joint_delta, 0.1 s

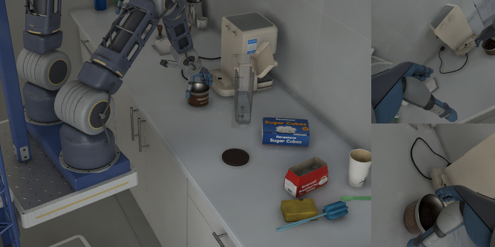R joints -16 47 10 105 31 -10 -36, 720 116 51, -1 0 -100, 91 43 -1, 81, tips 13 -19 99, 18 97 100, 3 98 101, -11 98 98. L joints 20 7 -17 117 45 34 -71, 599 340 300, 0 0 -100, -100 0 0, 81, tips 13 10 103, 18 -89 104, 3 -89 105, -11 -90 102. Torso joints 469. Camera -298 -1358 1067, 46 70 -54, 83 -55 0

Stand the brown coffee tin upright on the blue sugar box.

Rt500510506i500488505m500488504r500488504
